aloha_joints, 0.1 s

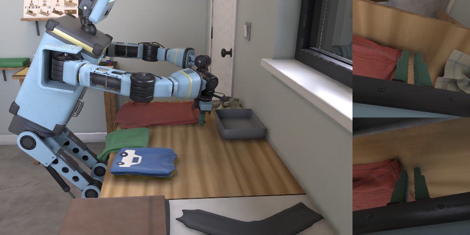R joints 110 25 -83 60 -86 85 -150, 634 -171 23, -9 21 -97, 6 -97 -22, 11. L joints 113 13 -88 44 -87 87 -59, 658 146 23, -10 -10 -99, 100 1 -10, 11. Torso joints 364. Base. Camera 453 -1619 602, 4 93 -36, 100 -5 0
[1.977, 0.227, -1.539, 0.769, -1.523, 1.526, -1.022, 0.10, 1.921, 0.431, -1.454, 1.039, -1.502, 1.480, -2.623, 0.10, 0.364, 0.000, 0.000, 0.000]

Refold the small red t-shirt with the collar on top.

[1.980, 0.248, -1.545, 0.815, -1.551, 1.481, -0.998, 0.10, 1.919, 0.462, -1.452, 1.066, -1.512, 1.465, -2.612, 0.10, 0.364, 0.000, 0.000, 0.000]
